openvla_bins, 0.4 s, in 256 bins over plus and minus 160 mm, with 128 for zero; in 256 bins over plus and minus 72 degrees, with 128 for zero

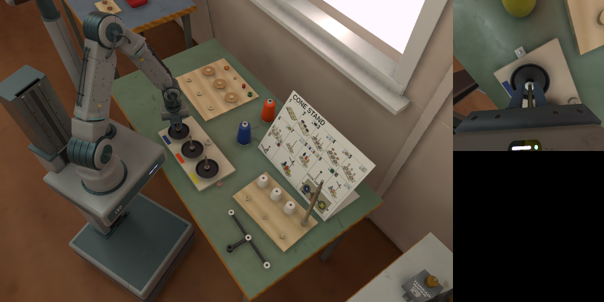R -215 -108 1507, -1 57 82, 98 -15 11, 21. Base. Camera 1236, 0 -58 -82

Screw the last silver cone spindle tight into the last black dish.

129 129 127 128 81 60 48 128 128 128
